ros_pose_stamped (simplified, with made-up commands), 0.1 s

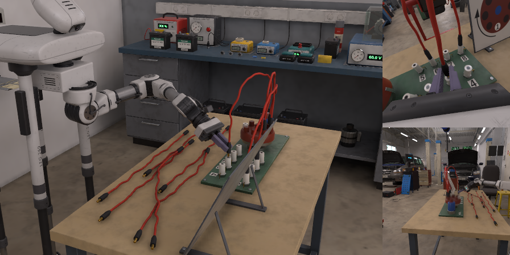R 838 57 920, 83 -23 -51, -27 -96 0, 14. Base. Camera 1331 -1377 1566, -38 86 -35, 91 41 0
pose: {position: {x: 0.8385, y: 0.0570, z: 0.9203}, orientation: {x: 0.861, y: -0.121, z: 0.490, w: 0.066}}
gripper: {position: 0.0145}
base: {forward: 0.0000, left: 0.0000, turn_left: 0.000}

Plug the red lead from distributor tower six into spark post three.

pose: {position: {x: 0.8385, y: 0.0573, z: 0.9104}, orientation: {x: 0.861, y: -0.120, z: 0.490, w: 0.066}}
gripper: {position: 0.0000}
